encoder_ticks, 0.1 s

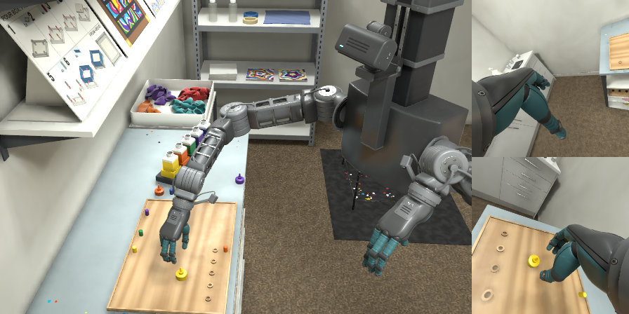R joints 76 41 -82 78 70 -50 16, 685 -193 93, 0 0 -100, 91 42 0, 50, tips 15 14 125, 24 79 126, 6 79 125, -10 40 66. L joints 81 78 -46 123 82 -93 41, 452 339 378, 1 0 -100, -100 0 -1, 96, tips 15 12 123, 21 -106 124, 4 -106 125, -13 -107 122. Torso joints 506. Base. Camera 1149 761 1103, -49 -69 -54, -81 58 0
2907,2512,1114,2939,2842,1475,2232,50,15,14,125,24,79,126,6,79,125,-10,40,66,2970,2939,1527,3448,2982,985,2516,96,15,12,123,21,-106,124,4,-106,125,-13,-107,122,506,0,0,2048

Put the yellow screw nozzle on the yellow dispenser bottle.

2896,2478,1111,2903,2832,1491,2226,50,15,14,125,24,80,126,6,79,125,-10,41,65,2970,2940,1527,3449,2983,986,2516,96,15,12,123,21,-106,124,4,-106,125,-13,-107,122,506,0,0,2048
